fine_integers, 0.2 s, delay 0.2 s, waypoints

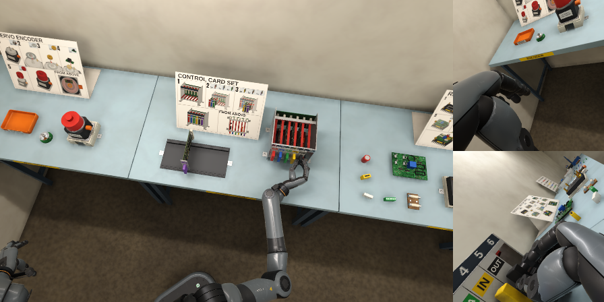R 310 -835 108, 71 -70 7, -70 -71 6, 5, tips 17 34 123, 24 55 125, 6 55 124, -13 54 119. L 542 267 234, 0 0 -100, -100 0 0, 96, tips 17 13 122, 29 -106 123, 6 -107 125, -18 -107 121. Base. Camera 105 -304 1368, 32 -21 -93, -55 -83 0
31049,-83500,10785,17007,-6378,17791,466,1712,3378,12300,2422,5525,12460,560,5462,12402,-1326,5432,11907,54216,26749,23378,22205,-22211,88,9600,1686,1263,12196,2906,-10598,12349,560,-10689,12459,-1799,-10703,12099,0,0,0

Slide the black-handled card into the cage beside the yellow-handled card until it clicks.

30635,-83564,10764,16963,-6356,17847,638,1714,3270,12302,2423,5632,12461,560,5567,12403,-1327,5536,11909,54556,26324,23286,22209,-22214,-7,9600,1684,1262,12196,2906,-10596,12349,560,-10688,12460,-1799,-10703,12099,53,0,35
